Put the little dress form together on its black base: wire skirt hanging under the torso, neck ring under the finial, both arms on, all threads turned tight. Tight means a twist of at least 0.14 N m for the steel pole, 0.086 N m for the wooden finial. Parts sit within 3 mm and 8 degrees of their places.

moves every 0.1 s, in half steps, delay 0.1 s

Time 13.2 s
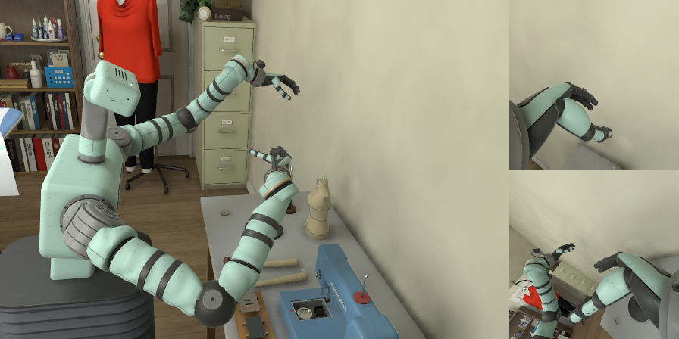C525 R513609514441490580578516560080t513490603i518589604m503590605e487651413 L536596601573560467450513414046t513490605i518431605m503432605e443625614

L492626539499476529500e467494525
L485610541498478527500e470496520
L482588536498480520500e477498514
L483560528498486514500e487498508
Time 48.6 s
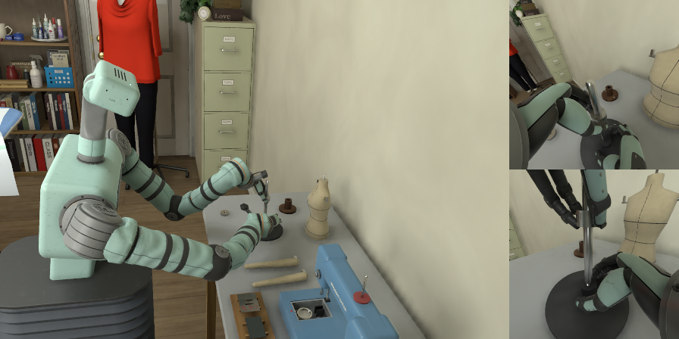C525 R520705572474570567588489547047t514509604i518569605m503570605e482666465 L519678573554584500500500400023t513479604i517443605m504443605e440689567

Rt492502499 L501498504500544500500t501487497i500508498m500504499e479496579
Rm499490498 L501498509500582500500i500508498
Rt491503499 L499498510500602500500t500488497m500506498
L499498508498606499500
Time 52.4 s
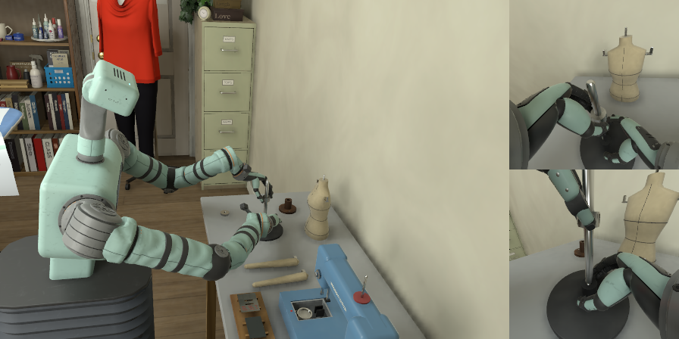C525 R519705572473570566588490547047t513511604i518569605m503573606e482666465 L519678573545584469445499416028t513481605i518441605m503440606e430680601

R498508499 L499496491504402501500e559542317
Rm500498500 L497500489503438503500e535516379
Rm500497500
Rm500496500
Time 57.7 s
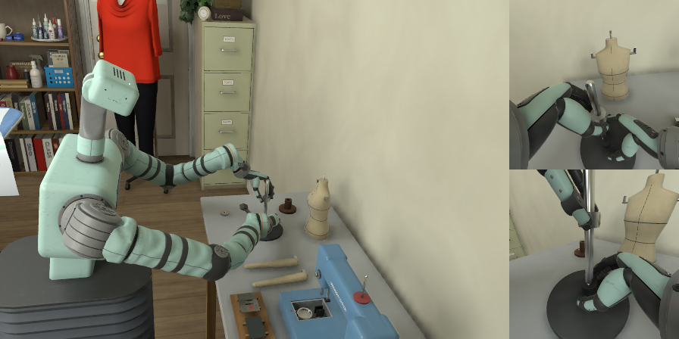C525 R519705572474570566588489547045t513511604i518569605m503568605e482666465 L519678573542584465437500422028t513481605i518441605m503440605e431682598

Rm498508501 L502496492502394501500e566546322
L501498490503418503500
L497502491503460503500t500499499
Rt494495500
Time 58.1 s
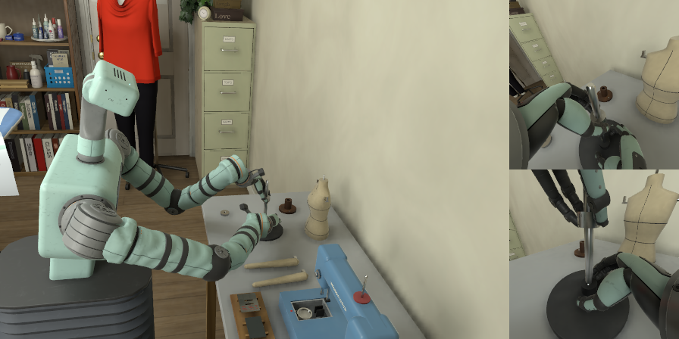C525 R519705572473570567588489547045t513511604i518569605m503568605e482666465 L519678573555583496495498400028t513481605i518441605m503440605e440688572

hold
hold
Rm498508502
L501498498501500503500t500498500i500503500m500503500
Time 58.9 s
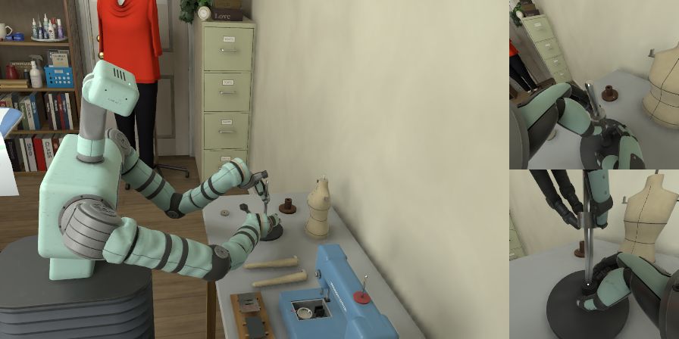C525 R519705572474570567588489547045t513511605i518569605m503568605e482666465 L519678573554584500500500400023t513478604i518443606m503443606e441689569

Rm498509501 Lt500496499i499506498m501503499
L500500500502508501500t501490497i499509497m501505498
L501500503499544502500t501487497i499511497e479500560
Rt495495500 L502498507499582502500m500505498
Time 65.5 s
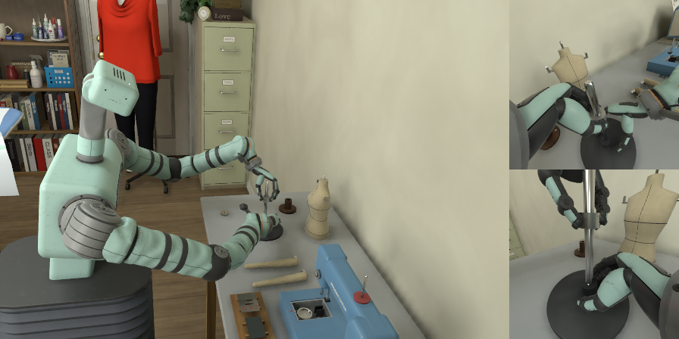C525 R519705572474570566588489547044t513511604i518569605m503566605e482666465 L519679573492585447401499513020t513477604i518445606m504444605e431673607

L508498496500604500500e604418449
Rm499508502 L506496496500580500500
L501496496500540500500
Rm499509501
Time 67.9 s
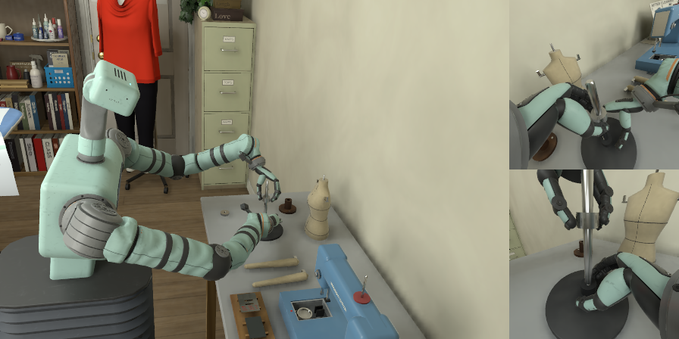C525 R520705572473570566588489547047t514509605i518569605m503571605e482666465 L519679574501585447400499497028t512481605i518440605m504441605e429673609

Rm500491499 L493498496500396500500e473532491
L494498494500396500500e504532468
L494498492500394500500e532536441
Rm499491499 L496498492501392498500e553542406
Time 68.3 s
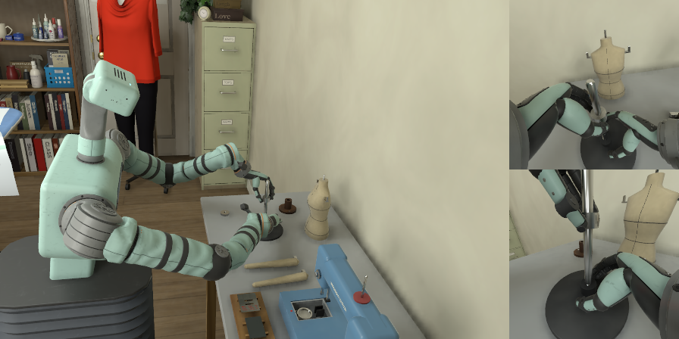C525 R520705572473570566588489547047t514509604i518569605m504570605e482666465 L519679573535584459425499434028t512481605i518440605m504441605e426678606

L498496493503392499500
Rt492504499m499491498 L501494490502392501500e566544315
L499498489503416503500e548526331
L497502489505460504500
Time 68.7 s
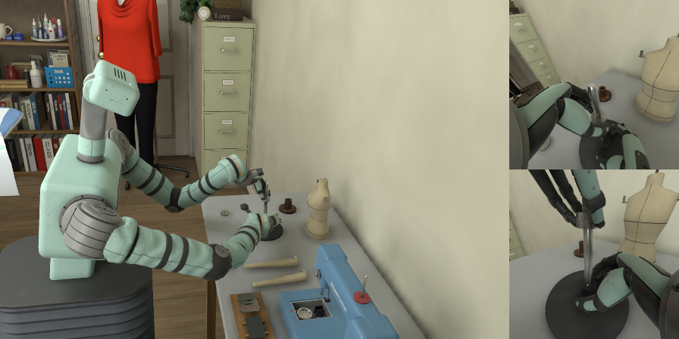C525 R520705572473570566588489547047t513509604i518569605m503570605e482666465 L519678573555583494493498400029t512482605i518440605m504441605e438688578

Rt492505500m499490498
hold
hold
L501498498501500503500t501494500i500504500m500505500
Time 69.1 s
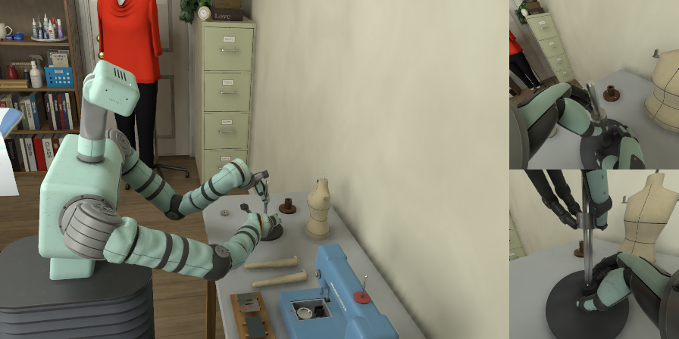C525 R519705572473570566588489547045t513510605i518569605m503567605e482666465 L519678573555584502503500400028t512481605i518440605m504441605e441689567

L501500498
R496508499m500495500 Lt500494500i500504500m500505500
Rm500496500 Lt500499499i499500500m500501499
Lt500494498i499502499m500502499
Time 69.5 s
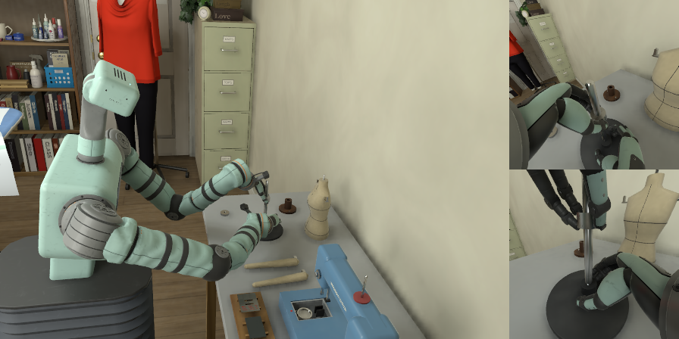C525 R519705572473570566588489547044t513511605i518569605m503566605e482666465 L519678573554584502504500400022t513478605i518443605m503444606e441689567

R497508501m500497500 L500498500500508500500t501488497i499506499m500504499
L501498504500546500500t501486496i500508498m500505498
Rm499498500 L501498509500586500500
Rt493503498m499499500 L501500511500604500500i500508498m500506498e442462666
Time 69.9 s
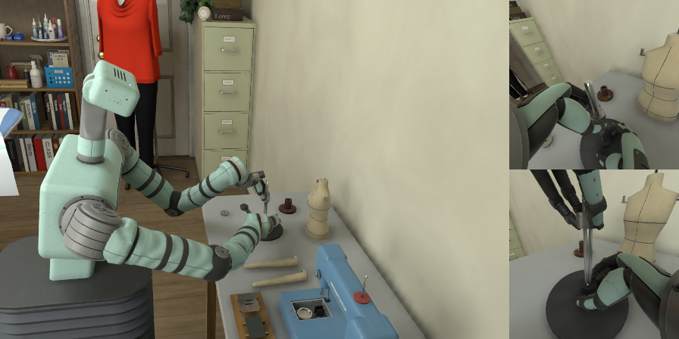C525 R519705572473570567588489547044t514510605i518569605m504566605e482666465 L519679573553584490480501402020t513476604i518443605m503443605e439689574

L501500509497608501500t501487496
Rm500500501 L504500508497610501500
L507500504497610501500
Rm500501502 L507498504498608499500e500462538
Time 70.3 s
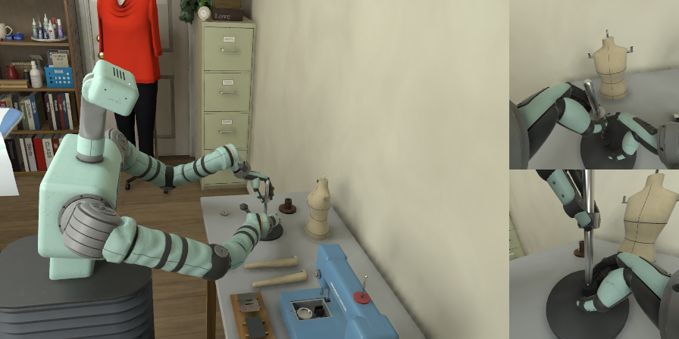C525 R519705572474570566588489546045t513510604i518569605m503566604e482666465 L519679573528585455415500447019t514476604i518444605m503444605e427680603

Rm499502502 L510498503498608499500e530466510
Rt493504500m499503502 L510498501496608499500t499488497m501506499e560458490
Rm499504502 L509498499496608499500e583444472
L509498497498608499500e601426453
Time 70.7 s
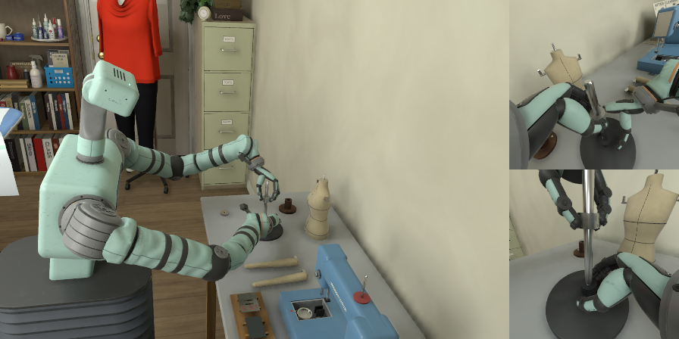C525 R519705572474570567588489546044t513510604i518569605m504565605e482666465 L519679573486584448403499525020t514476604i518444605m503444605e433671608

Rm499505502 L508496496498600499500t498486496e608414438
Rm499506502 L504496495501564498500
hold
Rm499507502 L500496500500504500500
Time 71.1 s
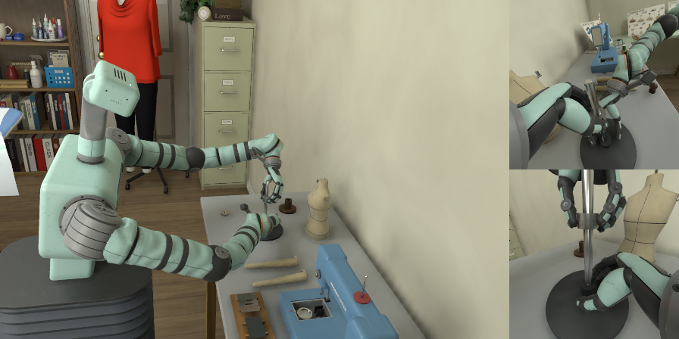C525 R519705572474570567588489546044t513510605i518569605m504565605e482666465 L519679573461584464433501574020t514477605i518445605m503445605e451656598

R496506501m499508502
Rm499509502 Lt498490498i500504499m501503499
hold
Rm499509501 Lt498492498i500503499
Rm499509501 Lt500497499i500501500m500501500
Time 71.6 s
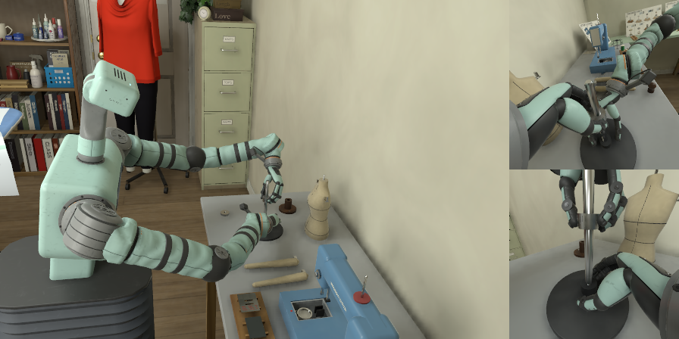C525 R519705572474570567588489546044t513511605i518569605m503567605e482666464 L519679573460584464433501574020t513477605i518444605m504444605e452656597

Rt494502499m499509501 Lt500500499i499500500m499500500
R500508500 Lt500501500i500499500m499499500
Rm500502500 Lt500501500i500498500m500498500
Rt494502500m500500501 Lt500502500i500497500m500497500
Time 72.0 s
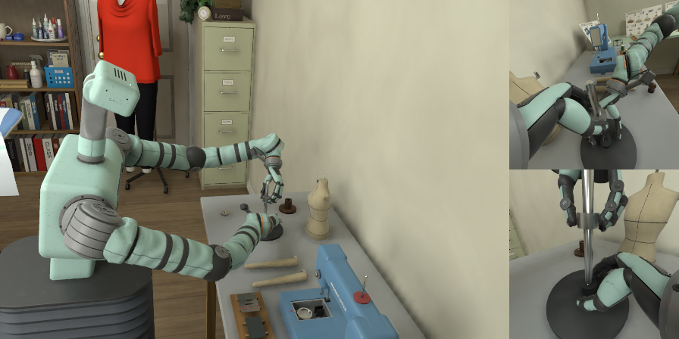C525 R519705572473570566588489547048t513510604i518569605m503574606e482666465 L519679573460584463433501574024t513479605i518443605m503443606e452656597

Rm500499500
Rm500498500 Li500500499
Rm500497500 Li500501500
Rm500496500 Li499500500
Rm500495499 L498498499500492500500i500499501
R496506501m499494499 L496498501502454501500i500499500
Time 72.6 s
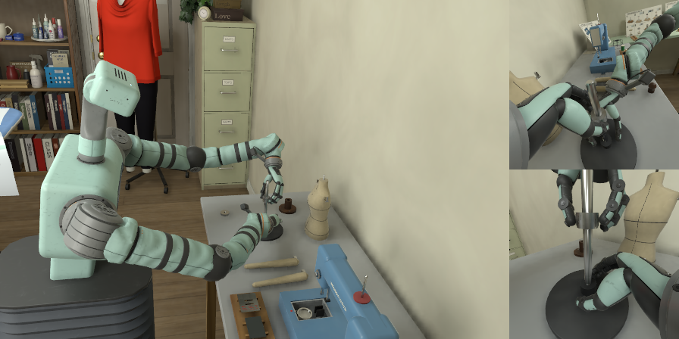C525 R520705572473570566588490547048t514510605i518569605m504573606e482666465 L520679573461584463432501574027t513481605i518441605m503440606e452656597

Rm499494499 L492500504502412501500
Rt493503499m499494499 L490498505498394499500e397574553
Rm499493499 L489498501498390499500e407560535
Rm500493499 L490498497498390499500e429544519
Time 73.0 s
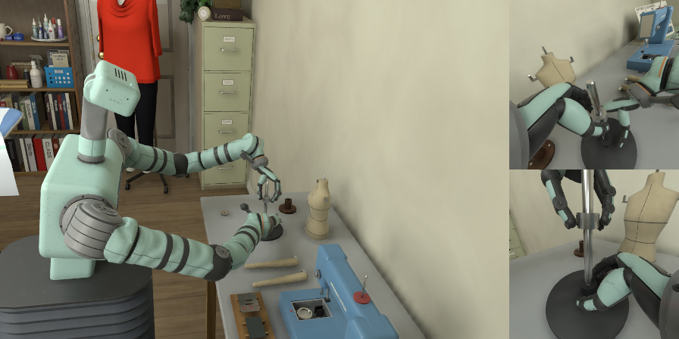C525 R519705572473570566588489547047t513510604i518569605m503572605e482666464 L519679573489585448402499518028t513481605i518440605m503440606e436668607

Rm500493499 L491498495499390497500e457534503
Rt493503500m500492499 L492500493500390500500e490534480
L494498492500390500500e524536451
Rm500492499 L496498492501390498500e550542417
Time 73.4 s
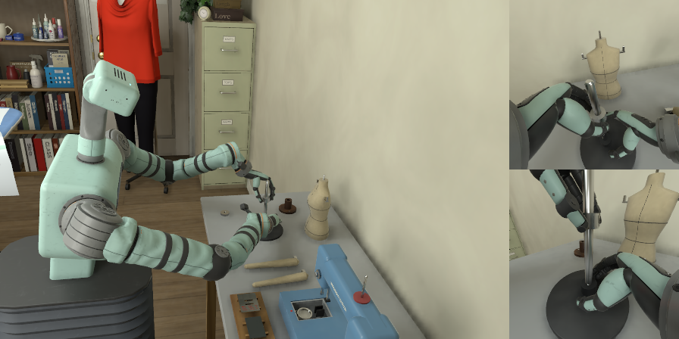C525 R519705572473570566588489547046t513510604i518569605m504570605e482666465 L519679573532584457420499440028t513481605i518440605m503440606e426676608

L499496491501388498500
L501494490501388498500e568560308
L499496489504396501500e556542285
L494502487504436506500e531510363
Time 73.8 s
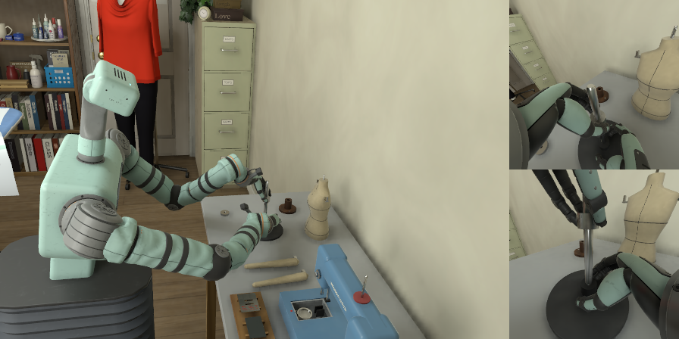C525 R519705572473570566588489547044t513510605i518569605m504566605e482666465 L519678574556583493491498400029t513482605i518440605m503440606e438687581

Rm499497500 L497502491505476504500
Rt493502499m499498500
hold
Rt493501499m499499500
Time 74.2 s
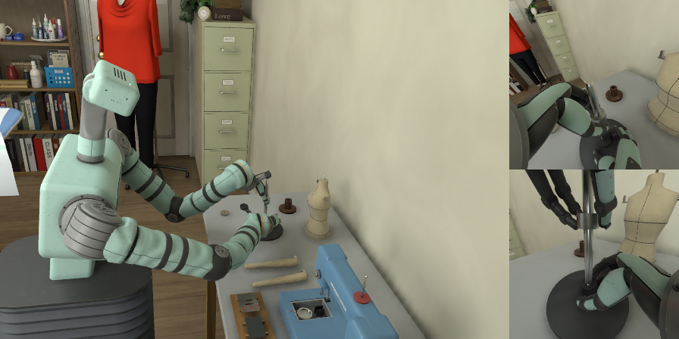C525 R519705572473570566588489547044t513510605i518569605m504566605e482666465 L519678573555584506510500401028t513481605i518440605m503440606e442689563

hold
Rm499500501 L498498499t500494500i500504501m501506500
L497498501499502502500i500504501
Rt494501500m499501501 L497500501t499495500i500505500m500506500e498502493
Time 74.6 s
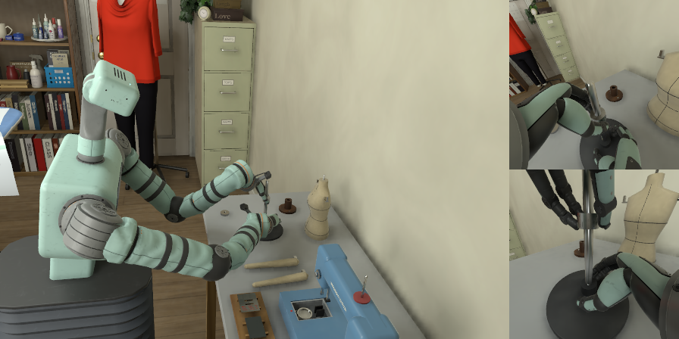C525 R519705572473570566588489547044t513510604i518569605m504566605e482666465 L519678573554584506510500401024t513479605i518442606m503443606e442689563

Lt499499499m500502499e499504489
Rm499502501 Lt500493498i500505498m500503498
Lt500488497i499508498m500505498
Rm499503501 L499498502500526500500t501485496i499510497m500506498
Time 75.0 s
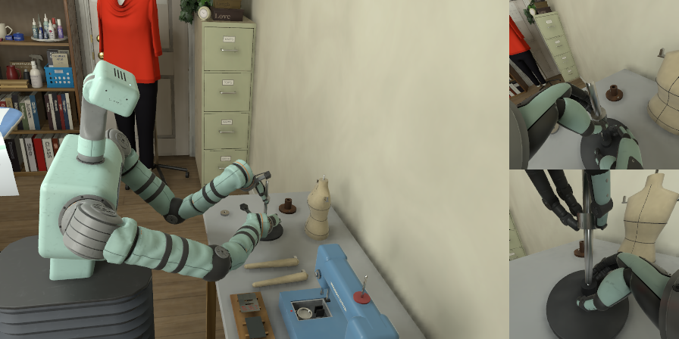C525 R519705572473570566588489547044t513510605i518569605m504566605e482666465 L519679573554584505509500400021t513478604i518444606m503444606e441689562

L500498506500572500500t501486496
Rm498504501 L501498509498602499500e447490657
L501500509498612499500e441468666
Rm498504501 L504500508499616502500e445456640
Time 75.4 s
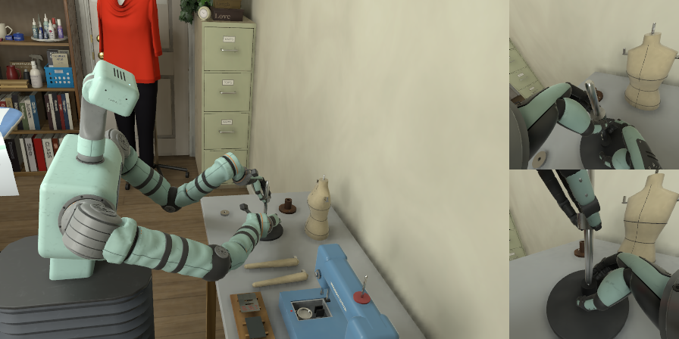C525 R519705572474570566588489547044t513511605i518569605m503567605e482666465 L519679573545584471446500416020t513477604i518444605m503444605e432687590

Rm499505501 L504500506499616502500
Rt495499500 L507498504497616501500e488456563
R500506500 L510498503496614499500e520456530
Rm499506501 L510498501496614499500e551450506
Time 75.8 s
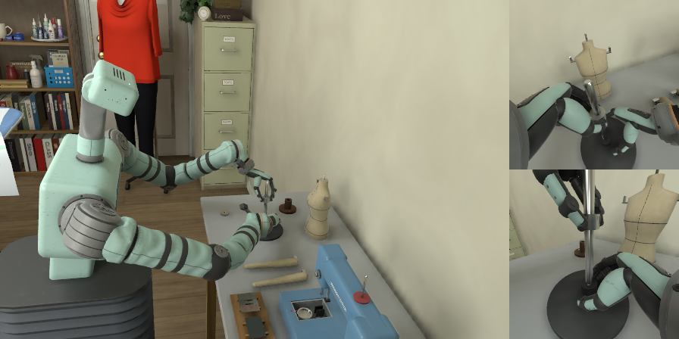C525 R519705572473570566588489547044t513511605i518569605m503567605e482666465 L519679573506585448401499486020t514476604i518444605m503444605e429677605

L509498499498614499500e580438486
L508498496498610499500e596424468
L508496496498602499500t499487496
Rt495499499m500506501 L506496496498586499500
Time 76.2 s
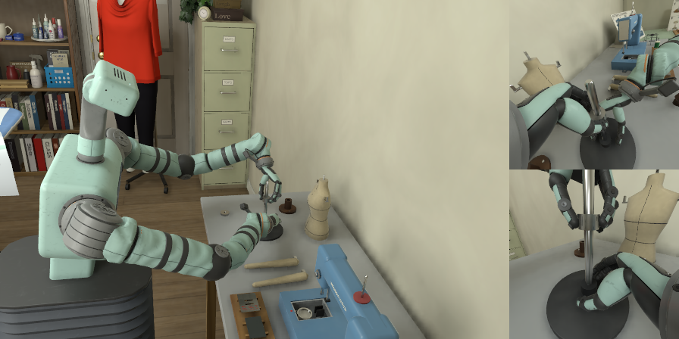C525 R519705572473570566588489547045t513510605i518569605m503568605e482666465 L519679573469584456417500556020t514477604i518444605m503444605e443666602

Rm500506501 L501496496500550500500
hold
hold
hold
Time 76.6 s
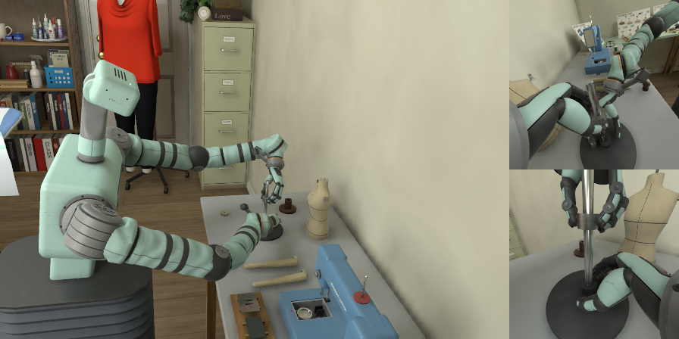C525 R519705572473570566588489547046t513510604i518569605m504569605e482666465 L519679573457584467439500579020t514477604i518445605m503445605e455653594

Rt495500500
R496506499
hold
Rm499505501 L497496501
hold
Rt495499500
hold
Lt499491498i500506499m501504499
Rm498504501 Lt500497500i500502500m500501500
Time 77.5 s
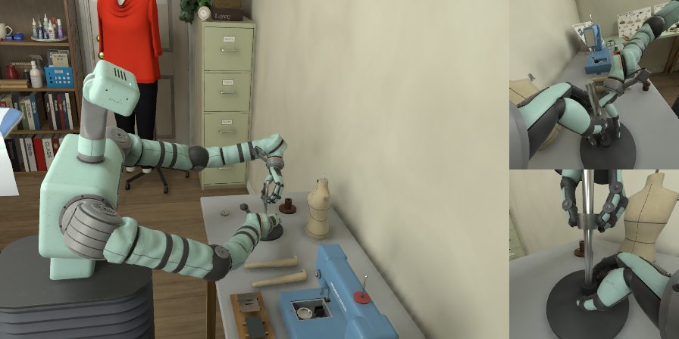C525 R519705572473570566588489547046t513511605i518569605m504569605e482666465 L519679573457584467439500579020t513477604i518445605m503444606e455653594

Lt500501500i500499500m500499500
Lt500501500m500499500
Rt495498499 Lt500502499i500499499m500498499
Lt500503500i500498500m500498500
Rt495498500 Li500498500m500498500
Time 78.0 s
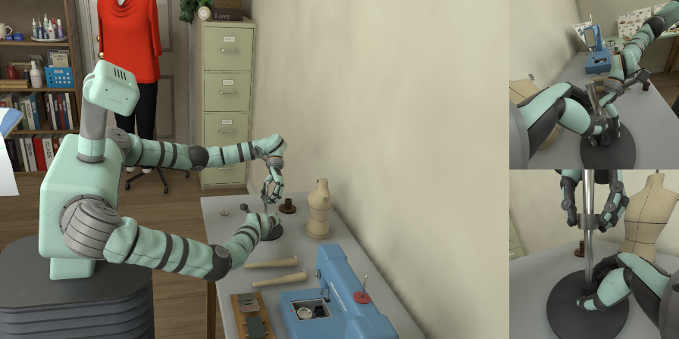C525 R519705572473570566588489547046t513510604i518569605m503569605e482666465 L519679573457584467438500579024t513479604i518442606m503442606e455653594

Lt500501500m500499500
Rm499504501 L499498497m500499500
hold
Rm499503501 L498498499500490500500
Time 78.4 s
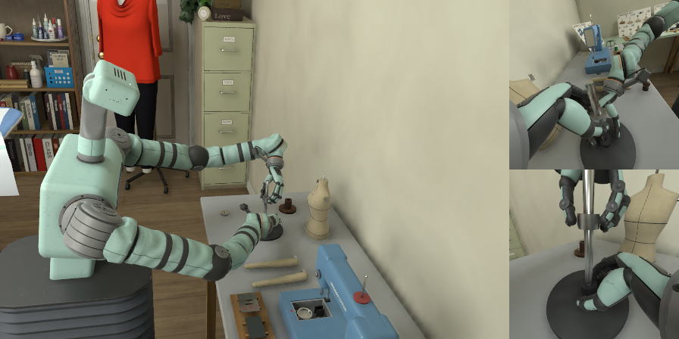C525 R519705572473570566588489547046t513510605i518569605m503569605e482666465 L519679573457584467439500579028t513480604i518440606m503440606e455653594

L495498503500452500500
L492498504500414500500e411590555
Rm498503501 L490498505500398500500
L491498503498396499500e407572533
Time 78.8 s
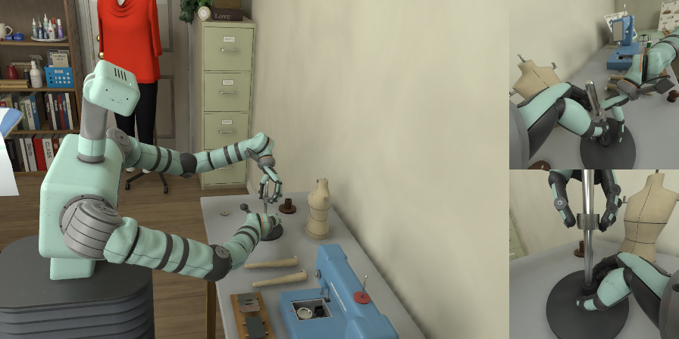C525 R519705572473570566588489547046t513510605i518569605m504569605e482666464 L519679573475585453411499545028t513480604i518440606m503440606e444664602

Rt495498499 L490498499498396499500e423558517
L491498495498396499500e444546505
Rt496497500 L492500493499398497500e470538488
L494498494501398498500e498534466
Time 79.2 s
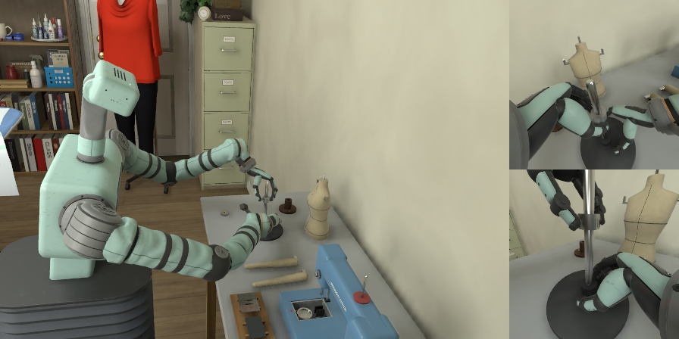C525 R519705572474570566588488547046t513510604i518569605m503569605e482666464 L518679573521584450409499460028t513481604i518440606m503440606e426679606

Rm499502501 L496498492500396500500e528534438
L496498492500396500500
L499498491502394501500
L499496489502404501500e558538340
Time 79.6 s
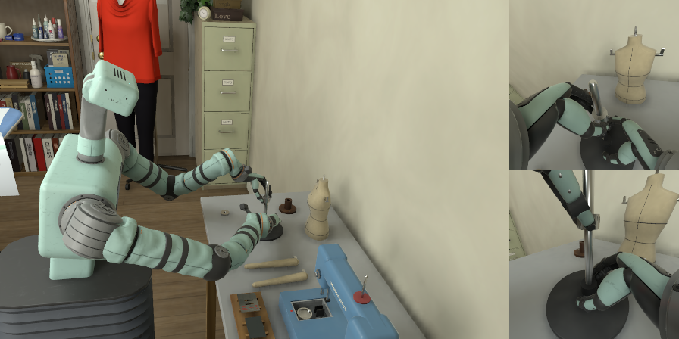C525 R519705572474570566588489547046t513510605i518569605m503569606e482666465 L518678574549583474455499411028t513481604i518440606m503440606e430685595

L499498491504442501500e533522385
hold
hold
Rm498502500
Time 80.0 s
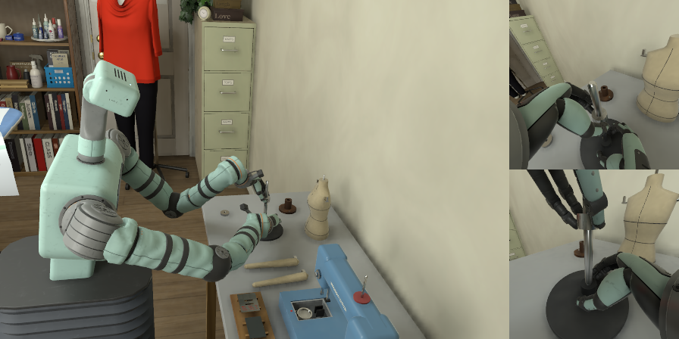C525 R519705572474570566588489547046t513510605i518569605m504569606e482666465 L518678573555583494489500401028t513481604i518440606m503440606e438690572

Rt495497499
hold
L501498496
hold
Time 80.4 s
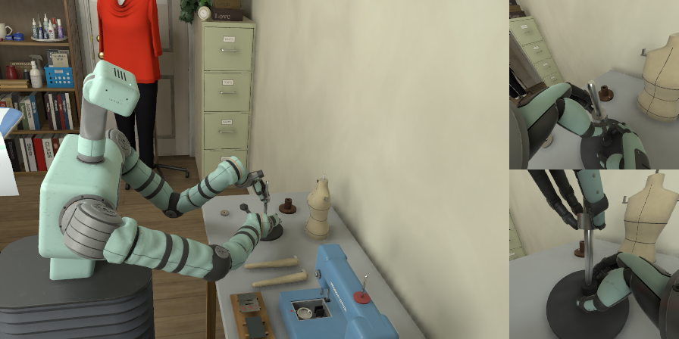C525 R519705572473570566588489547046t513510604i518569605m503569605e482666465 L518678573554584494489500401028t513481604i518440606m503440606e438690572

R498508499
Rm499501501
Rt495498500 L500500500
Li500502499m501502499
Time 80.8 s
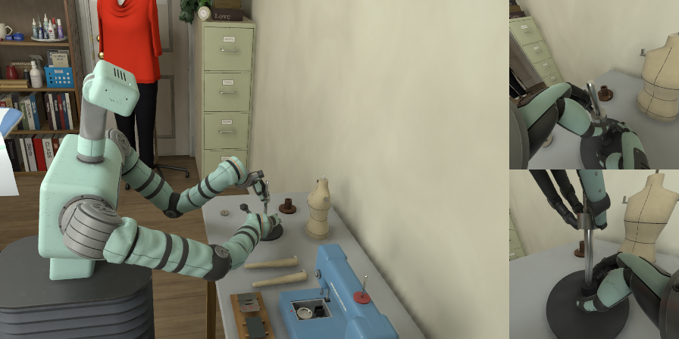C525 R519705572474570567588489547046t513510604i518569605m504569605e482666465 L518679573554584494489500401028t513481604i518440606m503440606e438690572

Lt500496500i500506499m501506499
L501498503i500505500
Li500499500m500505500
Rt495499500 Lt499500500i499500500m499500500
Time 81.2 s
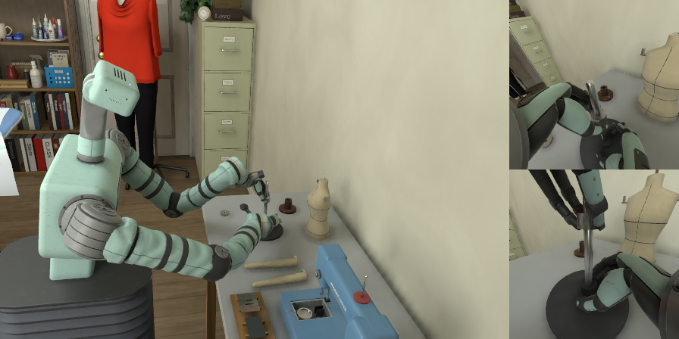C525 R519705572474570567588489547046t513510604i518569605m504569605e482666465 L519679573554584494489500401022t513479604i518444605m504444605e438690572

Lt500494499i499503499m500501499
Lt501489497i500507498m500502498
L501500503500528500500t501491498i500505499m500502499
L502500507500576500500t501491498i500506499m500503499
Rm498501500 L503500509499606502500m500504499
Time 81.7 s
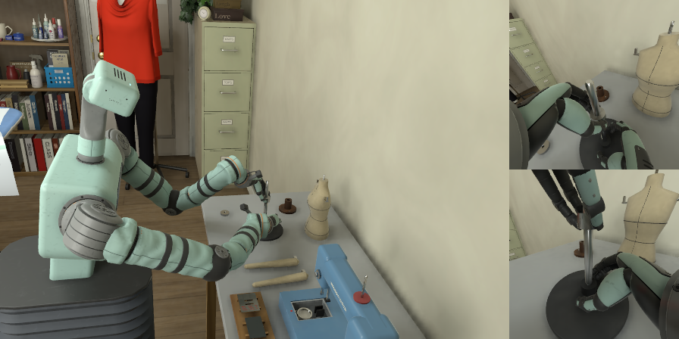C525 R519705572473570567588489547046t513510604i518569605m504569605e482666465 L519679573552584485472500404021t513477604i518444605m503444605e437689576

L503500509499614502500t500490497i500507498m501505499
L504498508497616501500t499489497
Rt495499500 L506498506498616499500t498488497
Rm498500501 L507498504496614499500t498489497i499507498m500505499e521456528
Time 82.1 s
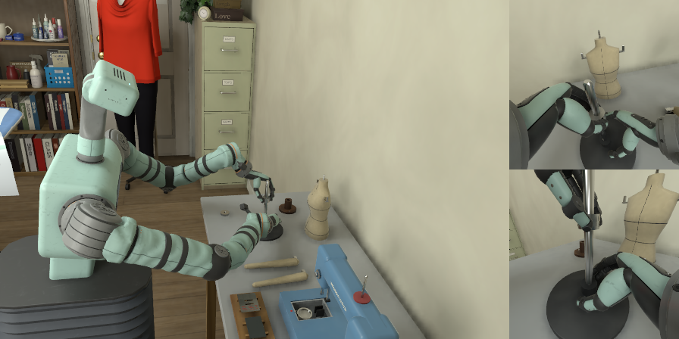C525 R519705572473570566588489547046t513510604i518569605m503569605e482666465 L519679573516585450405499468020t514477604i518445605m504444605e427677606

L509498505496614499500e555454499
L510498501498614499500e585440477
R498508499 L509496499498614499500e606420458
L507496498498584499500
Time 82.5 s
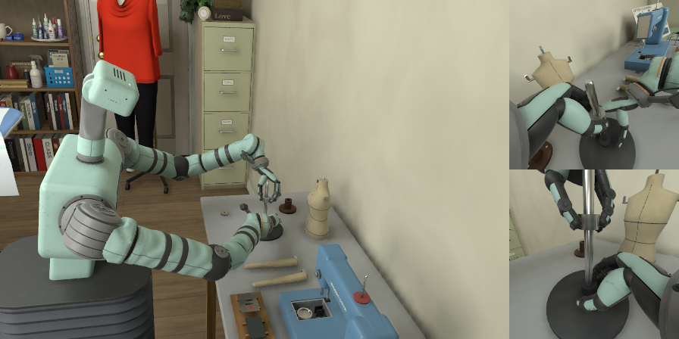C525 R519705572474570566588489547046t513510605i518569605m503569605e482666465 L519679573477584451409499541020t515477604i518445605m503445605e437669605

L503496499499538497500
hold
R496506501
L501496503
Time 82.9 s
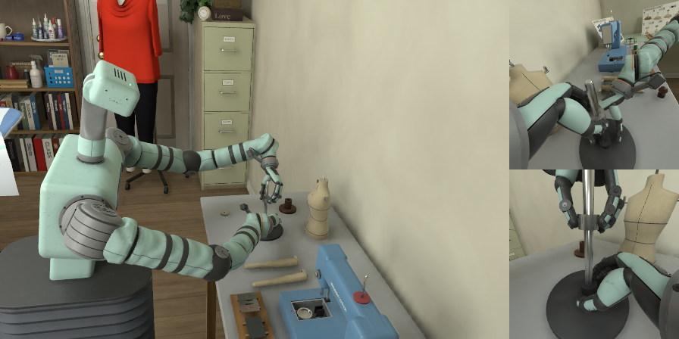C525 R519705572474570566588489547046t513510605i518569605m503569605e482666465 L519679573465584458423501564020t515477604i517445605m503445605e448661600

Rm499500500 Lt497487496
L500498500
hold
L500498500
hold
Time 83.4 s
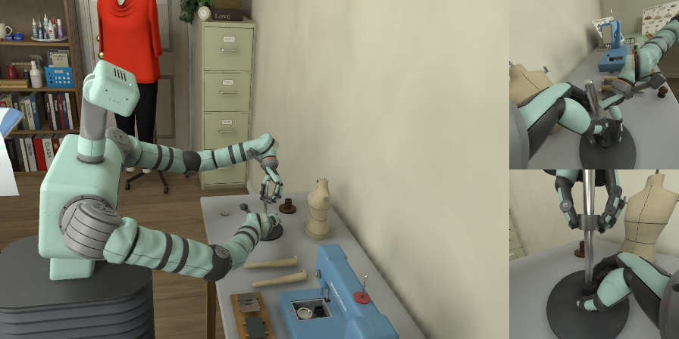C525 R519705572473570566588489547046t513510605i518569605m503569605e482666465 L519679573466584458423500564020t514477604i517445605m503445605e448661600

hold
Rm500499500
R498506499
L500498500
Rt496499500
Lt498492498i500504499m500503499
Lt499498500i500501500m500501500
R496508499 L501496503t500501500i500499500m500499500
Lt500501500i500499500m500498500
Lt500502500i500498500m500498500
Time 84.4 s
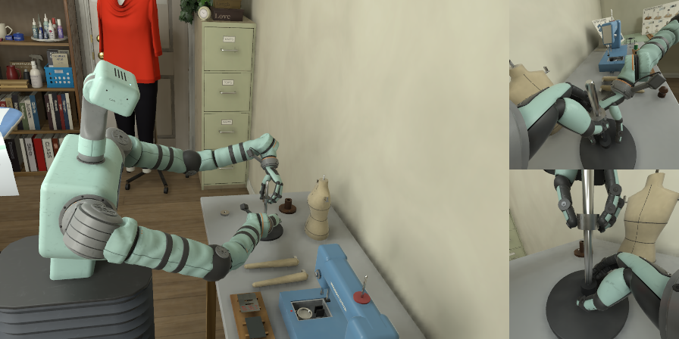C525 R519705572473570566588489547046t514510605i518569605m504569605e482666464 L520679573465584458423500564024t514480604i518443605m503443605e448660600

Lm500498500
hold
Rm498498500
Lt499500500i500499500m500499500
Rt495498499
L498498499502488501500i500499500
L497498501501450503500i500499500
Rm499498501 L492498504500418500500
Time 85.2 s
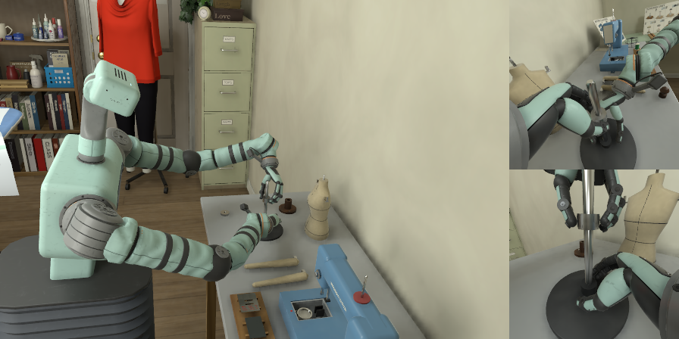C525 R519705572473570566588489547046t513510604i518569605m504569605e482666464 L520679573467584457421500561027t514481604i518442605m503441605e447661601

Rt495499500 L491498503501404498500t499500500e414562533
L491498501498402499500e429552519
Rm498498501 L492496498498402499500e447540508
L494498494500404500500e471532493
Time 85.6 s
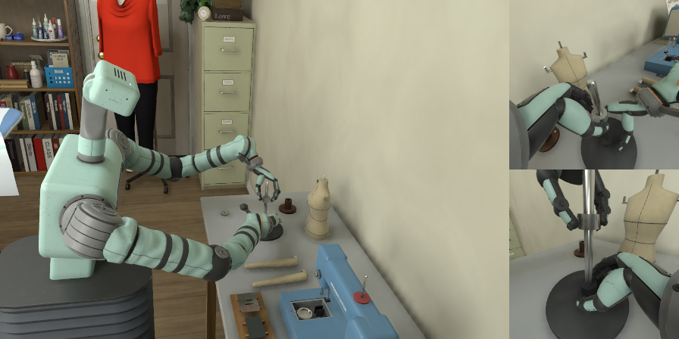C525 R519705572474570566588488547046t513510604i518569605m504569605e482666464 L519679574500584446400499498027t513481604i518441605m503441605e430673608

Rt495499500 L494498494500402500500e496530473
R496508499t495500500 L494498494500402500500e522532452
L496498494500402500500e543536426
L498498493502400501500
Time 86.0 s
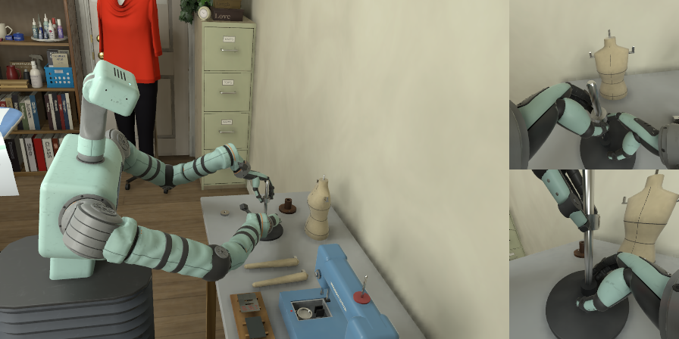C525 R519705572474570567588488547046t513509604i518569605m503569606e482666465 L519679573537584460427499431028t513481604i518441605m503441605e427680603

L499498491502400501500e563542350
Rm499499500 L499498489504414501500e551532340
R496506499 L499500491503450503500e530512400
hold
